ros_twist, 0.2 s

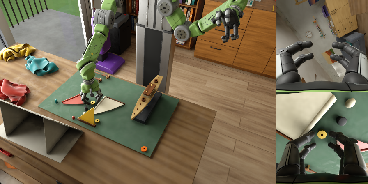R 567 -93 26, -5 -5 -100, 71 -71 0, 35, tips 19 -26 147, 18 26 146, -18 26 146, -18 -25 146. L 341 480 492, 100 0 -9, -8 50 -86, 46, tips 18 31 131, 18 -31 131, -18 -31 131, -18 31 131. Base. Camera 1243 534 935, -65 -32 -69, -45 89 1

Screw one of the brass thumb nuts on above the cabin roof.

right_twist: {linear: {x: 0.000, y: 0.000, z: 0.000}, angular: {x: 0.00, y: 0.00, z: 0.00}}
right_gripper: {position: 0.032}
right_thumb: {thumb_x: 0.000, thumb_y: 0.017, thumb_z: -0.001}
right_index: {index_x: 0.000, index_y: -0.010, index_z: -0.001}
right_middle: {middle_x: 0.000, middle_y: -0.010, middle_z: 0.001}
right_ring: {ring_x: 0.000, ring_y: 0.015, ring_z: 0.001}
left_twist: {linear: {x: 0.000, y: 0.000, z: 0.000}, angular: {x: 0.00, y: 0.00, z: 0.00}}
left_gripper: {position: 0.046}
left_thumb: {thumb_x: 0.000, thumb_y: 0.000, thumb_z: 0.000}
left_index: {index_x: 0.000, index_y: 0.000, index_z: 0.000}
left_middle: {middle_x: 0.000, middle_y: 0.000, middle_z: 0.000}
left_ring: {ring_x: 0.000, ring_y: 0.000, ring_z: 0.000}
cmd_vel: {linear: {x: 0.000, y: 0.000}, angular: {z: 0.00}}
